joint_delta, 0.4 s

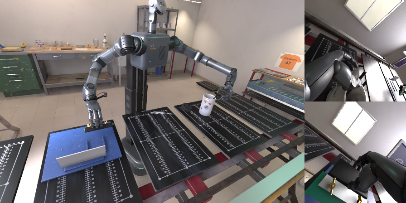R joints -58 24 31 107 -62 19 104, 262 -567 127, 42 -15 -89, 85 -28 45, 46, tips 16 15 124, 26 77 125, 6 78 125, -15 77 121. L joints 34 61 -36 69 137 -67 8, 583 259 198, -38 -88 -27, -90 29 33, 36, tips 17 -21 124, 26 -74 124, 6 -73 125, -13 -40 67. Torso joints 828. Base. Camera 884 -807 648, -60 63 -50, 69 72 8

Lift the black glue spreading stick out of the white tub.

R497504499502499497505485t507549480i498474494m500485497r499495500 L429571496667493663557501t500501500i500500500m500500500r500500500 B500500500
